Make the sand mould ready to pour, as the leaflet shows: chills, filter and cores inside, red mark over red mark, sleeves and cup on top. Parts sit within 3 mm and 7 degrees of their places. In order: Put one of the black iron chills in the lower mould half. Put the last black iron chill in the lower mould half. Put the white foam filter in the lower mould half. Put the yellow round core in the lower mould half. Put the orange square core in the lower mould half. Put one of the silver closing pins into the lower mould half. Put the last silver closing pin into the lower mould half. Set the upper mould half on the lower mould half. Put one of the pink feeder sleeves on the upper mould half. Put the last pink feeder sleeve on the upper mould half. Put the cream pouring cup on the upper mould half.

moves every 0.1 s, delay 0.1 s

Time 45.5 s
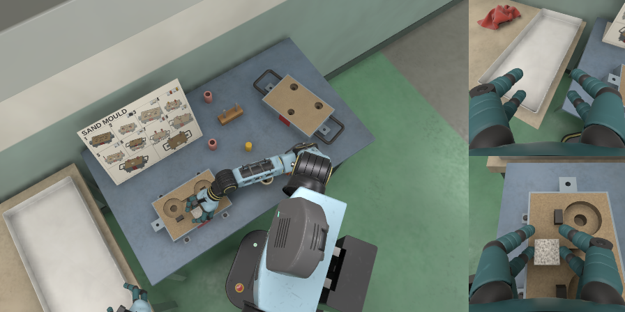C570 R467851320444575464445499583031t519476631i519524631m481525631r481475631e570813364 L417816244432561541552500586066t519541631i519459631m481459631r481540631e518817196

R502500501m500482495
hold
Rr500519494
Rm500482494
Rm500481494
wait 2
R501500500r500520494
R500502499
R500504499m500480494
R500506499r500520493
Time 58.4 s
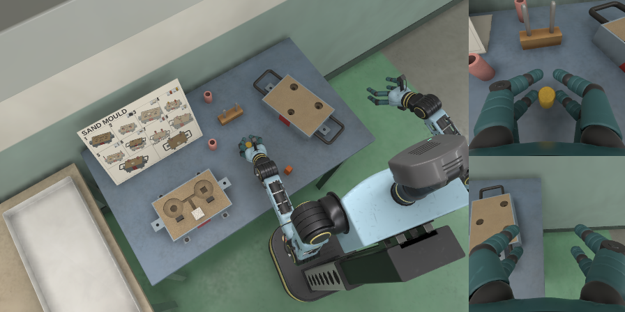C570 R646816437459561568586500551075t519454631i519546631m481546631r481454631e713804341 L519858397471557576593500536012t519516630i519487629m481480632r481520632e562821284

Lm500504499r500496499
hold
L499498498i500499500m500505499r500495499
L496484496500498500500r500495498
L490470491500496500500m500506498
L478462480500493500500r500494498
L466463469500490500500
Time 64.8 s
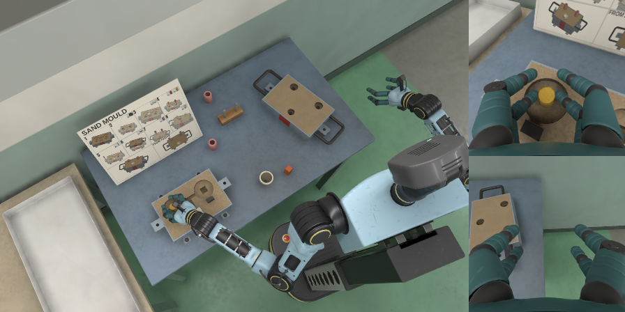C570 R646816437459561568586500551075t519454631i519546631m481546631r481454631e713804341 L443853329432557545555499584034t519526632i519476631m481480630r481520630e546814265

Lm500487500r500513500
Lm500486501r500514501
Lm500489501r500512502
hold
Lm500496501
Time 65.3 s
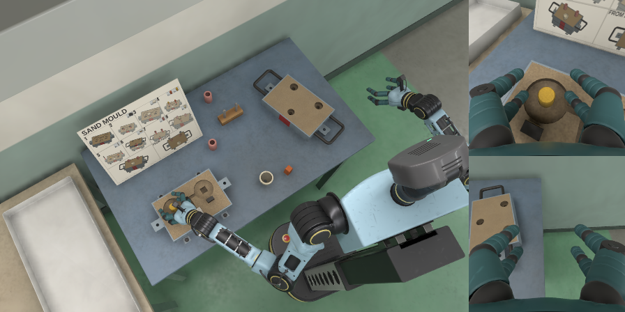C570 R646816437459561568586500551075t519454631i519546631m481546631r481454631e713804341 L443853329432557545555499584063t519540631i519460631m481463631r481537631e546814265

Lm500498500r500502500
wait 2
L504483500500503500500t500495500i500505500m500505500r500495500e496493488
L511468502499508500500
L526462507499515500500t500495500i500505500m500505500r500495500
L542469513499521500500t500495500i500505500m500505500r500495500
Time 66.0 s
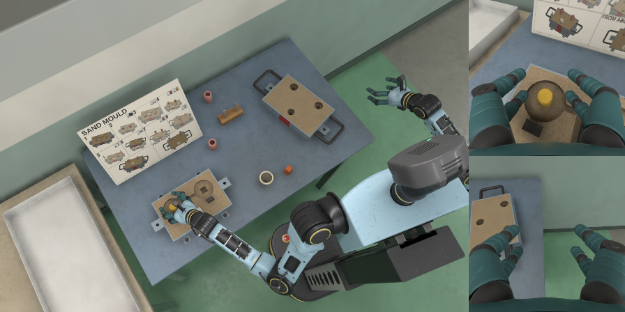C570 R646816437459561568586500551075t519454631i519546631m481546631r481454631e713804341 L444849329433557546557500582057t519536631i519463631m481463631r481537631e545812262

L555481517499525500500t500498500r500497500
L562490520499527500500t500493499i500510499m500510499r500490499
L565497521499528500500t500497500i500504500m500504500r500496500e498467464
L567502521499528499500t500492498i500510498m500510498r500489498e493465467
L567504521500528499500t500502500i500497500m500497500r500503500
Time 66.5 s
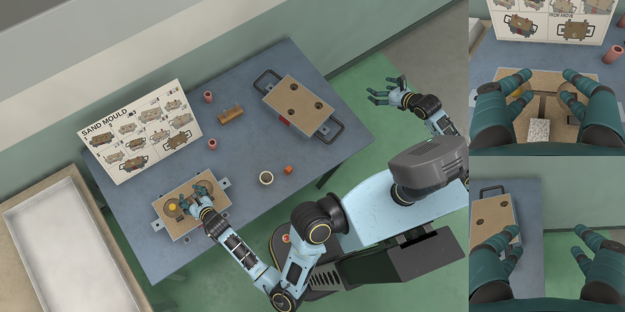C570 R646816437459561568586500551075t519454631i519546631m481546631r481454631e713804341 L465841337451558565581502559041t519529631i519472631m481472631r481528631e546803249

L567505521500528499500
L566505521499528499500e492480485
L566504521499528499500e500492494
L566504521499528499500e499496497
L567504521499529499500e493495498
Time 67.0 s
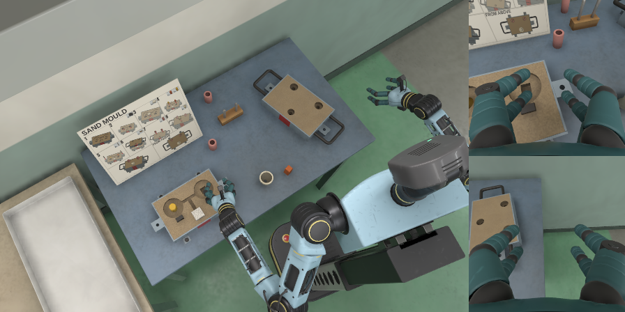C570 R646816436459561568586500551075t519454631i519546631m481546631r481454631e713804341 L491843345477560577596502527046t519531631i519469631m481469631r481531631e544794241

L567504521499529499500e484493499
L566504521499529499500
L566504521499528499500
L566504521499528500500
L566504520499528500500
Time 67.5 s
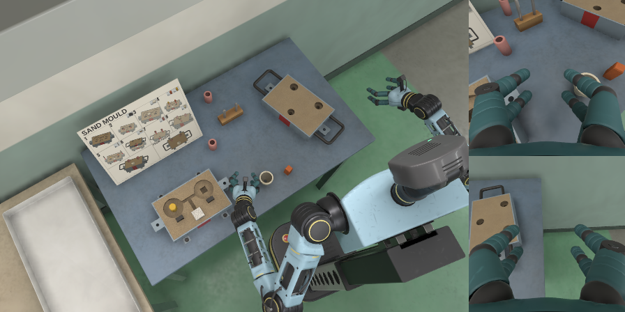C570 R646816437459561568586500551075t519454631i519546631m481546631r481454631e713804341 L517845354506561579600502491046t519531631i519469631m481469631r481531631e540792241

L566504520499528500500
L566504520499528499500
L566505520499528499500
L564506520499528499500
L561508520499527500500
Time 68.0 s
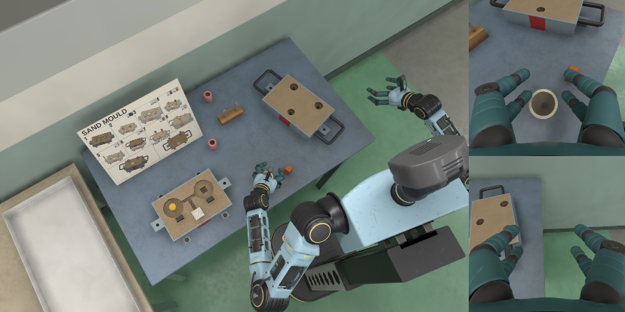C570 R646816437459561568586500551075t519454631i519546631m481546631r481454631e713804341 L543847362534562571590502456046t519531631i519469631m481469631r481531631e531796248

L552511518499524500500
L541515515499519500500
L527512510
hold
hold
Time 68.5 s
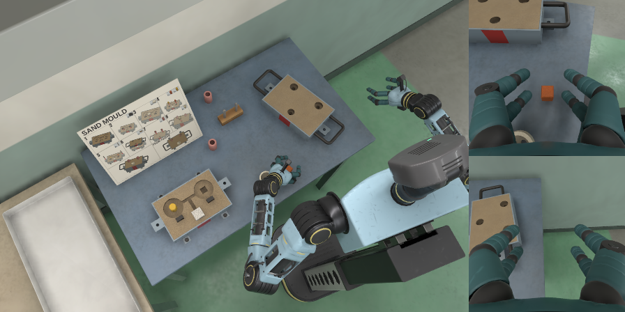C570 R646816437459561568586500551075t519454631i519546631m481546631r481454631e713804341 L560851368550563560576501435046t519531631i519469631m481469631r481531631e526804260

hold
L500500499500501500500
hold
L500500500
hold
L500501500
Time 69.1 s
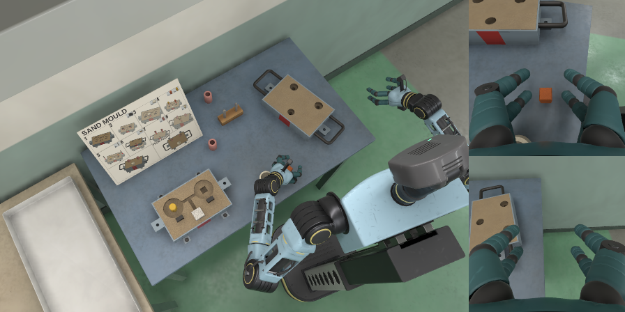C570 R646816437459561568586500551075t519454631i519546631m481546631r481454631e713804341 L561851369552563558574501433046t519531631i519469631m481469631r481531631e526804262

L501508501500500499500t500496500i500506500m500506500r500494500
L502515503t500498500i500502500m500502500r500498500
L503520504499500499500t500495499i500507499m500507499r500493499
L503520505t500501500i500499500m500499500r500501500
L502514503t500501501
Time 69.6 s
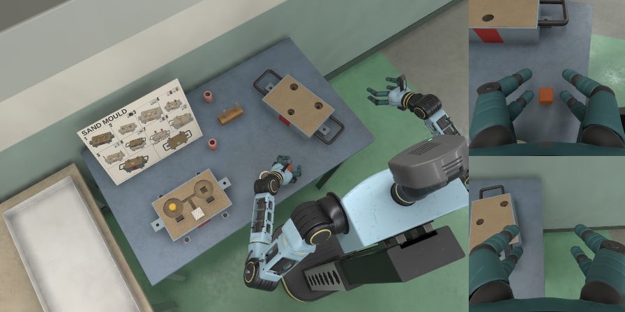C570 R646816437459561568586500551075t519454631i519546631m481546631r481454631e713804341 L561855370552562558574500433039t519528631i519473630m481473630r481527631e526806263

Lt500502501i500497501m500497501
hold
hold
hold
Lt500488500i500512500m500512500r500489500
hold
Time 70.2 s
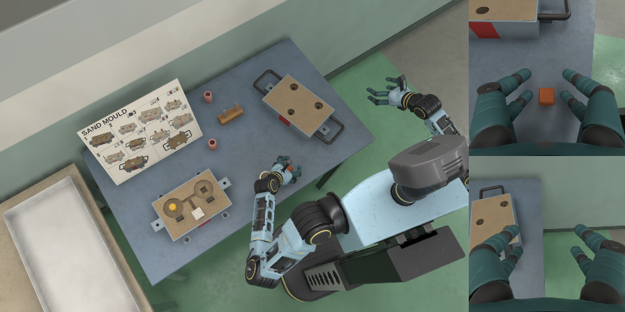C570 R646816437459561568586500551075t519454631i519546631m481546631r481454631e713804341 L562859371552563557574499433043t519529631i519471631m481471631r481529631e527807265

Lt500492500i500508500m500508500r500492500
Lt500495498i500507498m500507498r500493498
Lt500491497i500513496m500513496r500487496
Lt500487495i500519492m500520492r500481493
Lr500481493
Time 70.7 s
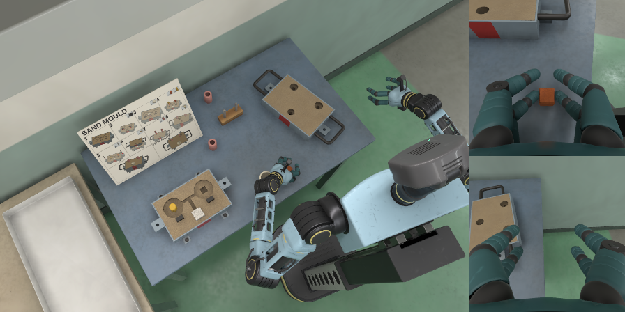C570 R646816437459561568586500551075t519454631i519546631m481546631r481454631e713804341 L562859371552563557574499433013t519515630i519485630m481482631r481518630e527807265

Lt500496498i500507497m500518493r500483494
Lt500508504i500489505m500502501r500499501
Lr500498501
hold
Lm500504499r500496500
